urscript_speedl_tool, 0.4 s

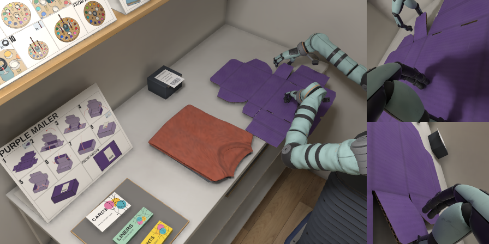R 469 1098 1429, -20 94 28, -98 -19 -9, 38, tips 10 12 104, 17 63 105, 4 63 105. L 473 1125 1165, -6 100 4, 30 6 -95, 65, tips 12 -3 105, 17 -80 106, 3 -81 104. Base. Camera 1140, 0 72 69, 100 0 0

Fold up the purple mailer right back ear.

speedl(in_tool([0.064, 0.066, -0.045, 0.25, 0.21, -0.46]), a=5) # right
rq_move(153) # right
set_thumb([0.007, 0.007, 0.000]) # right
set_index([0.000, 0.000, 0.000]) # right
set_middle([0.000, 0.000, 0.000]) # right
speedl(in_tool([0.000, -0.002, 0.001, -0.11, 0.08, 0.00]), a=5) # left
rq_move(41) # left
set_thumb([0.000, 0.000, 0.000]) # left
set_index([0.000, 0.000, 0.000]) # left
set_middle([0.000, 0.000, 0.000]) # left
set_base([0.000, 0.000, 0.000])
